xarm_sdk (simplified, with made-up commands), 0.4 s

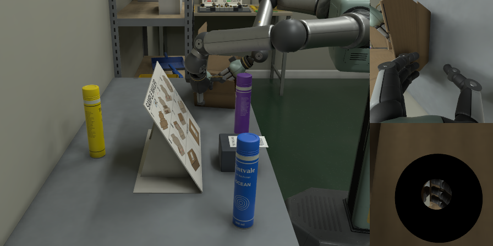R 600 -143 44, 81 -5 -58, 3 100 -5, 0, tips 0 -10 144, 23 7 146, 0 5 147, -23 3 145. L 611 213 95, -2 -69 -73, 1 73 -69, 51, tips 0 35 144, 23 -33 146, 0 -33 147, -23 -34 147. Base. Camera 378 1672 624, 19 -89 -40, -98 -20 -1
right.set_servo_cartesian([600.4, -142.9, 43.5, -175.0, 54.2, -177.4])
right.set_gripper_position(0)
right.move_thumb(0.0, -9.7, 144.4)
right.move_index(23.0, 6.8, 146.0)
right.move_middle(0.0, 4.7, 146.6)
right.move_ring(-23.0, 2.7, 144.7)
left.set_servo_cartesian([611.0, 213.1, 95.0, -136.7, -0.2, 178.8])
left.set_gripper_position(342)
left.move_thumb(0.0, 35.0, 144.5)
left.move_index(23.0, -33.3, 146.3)
left.move_middle(0.0, -33.5, 147.1)
left.move_ring(-23.0, -33.7, 147.0)
base.move(0.0, 0.0, 0.0)

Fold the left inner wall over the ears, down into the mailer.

right.set_servo_cartesian([600.3, -143.5, 42.0, -174.6, 56.7, -176.6])
right.set_gripper_position(1)
right.move_thumb(0.0, 19.9, 126.2)
right.move_index(23.0, -6.2, 140.0)
right.move_middle(0.0, -12.3, 137.6)
right.move_ring(-23.0, -14.3, 135.7)
left.set_servo_cartesian([611.0, 211.2, 93.9, -136.8, -0.1, 178.8])
left.move_thumb(0.0, 35.4, 144.9)
left.move_index(23.0, -33.4, 146.2)
left.move_middle(0.0, -33.4, 147.3)
left.move_ring(-23.0, -33.4, 146.9)
base.move(0.2, -0.1, 0.0)
